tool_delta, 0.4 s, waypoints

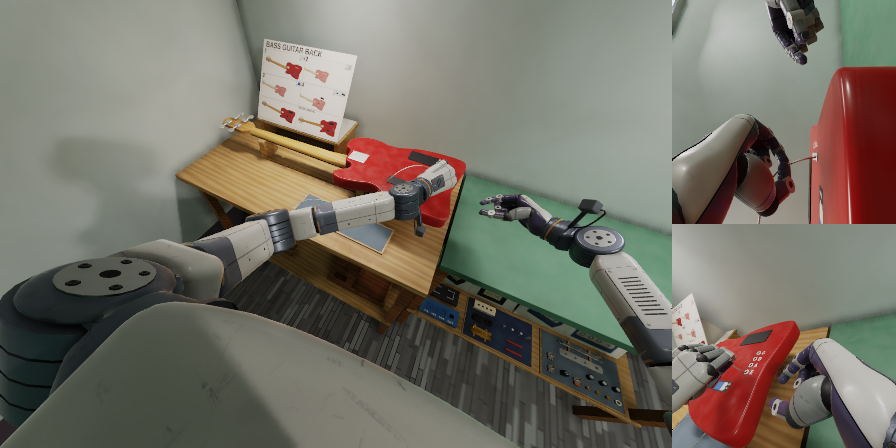R 418 472 413, -84 41 36, 40 0 92, 10, tips 15 29 125, 16 65 125, 6 44 74, -10 40 66, -21 39 59. L 305 458 528, 21 47 86, -91 42 -1, 0, tips 17 -39 107, 19 -50 108, 6 -45 66, -10 -41 59, -22 -41 54. Base. Head 26 53. Camera 1441, 0 80 60, 100 0 0

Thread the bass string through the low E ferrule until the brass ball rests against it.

R500500500500500500501t500500500i499500501m500500500r500500501l501500500 L508504504500500500501t501496498i501503498m500500500r500500501l500500500 B500500500 E499500
